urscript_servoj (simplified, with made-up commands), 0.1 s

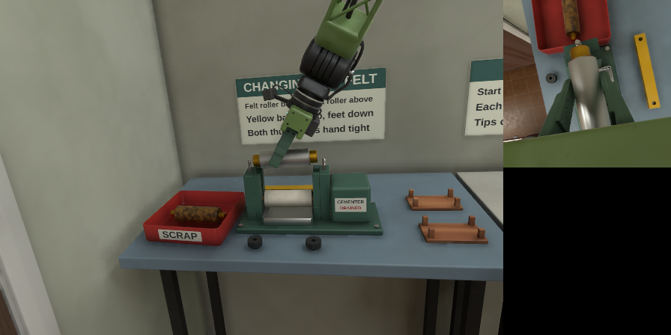R joints -3 44 94 49 34 84, 974 158 144, 26 44 -86, 86 -51 0, 39. Torso joints 594. Base. Camera 246 452 411, 90 -30 -33, -34 -93 -9
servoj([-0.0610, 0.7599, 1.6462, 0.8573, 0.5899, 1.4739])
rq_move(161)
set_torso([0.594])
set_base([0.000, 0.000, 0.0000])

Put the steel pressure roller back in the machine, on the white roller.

servoj([-0.0607, 0.7663, 1.6510, 0.8675, 0.5826, 1.4604])
rq_move(202)
set_base([0.000, 0.000, -0.0003])
